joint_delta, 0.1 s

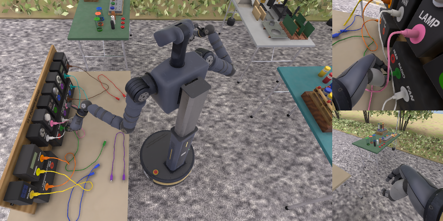R joints -19 51 46 128 74 -80 41, 405 -401 1116, 19 50 -85, 94 -34 0, 13, tips 15 27 124, 16 67 126, 6 43 74, -10 40 66, -22 39 60. L joints 1 13 28 91 -36 -81 144, 374 625 851, 49 58 -65, 84 -50 20, 0, tips 12 -40 123, 16 -57 124, 7 -44 65, -10 -41 57, -21 -40 52. Torso joints 782. Base. Camera -514 529 2057, 43 -38 -82, -59 -80 6

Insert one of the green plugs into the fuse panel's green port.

R504506490502495503509499t500500500i500500499m500500500r500500500l500500500 L507507500484499520504500t506473487i505527486m500499498r500500500l500499499 B500500500
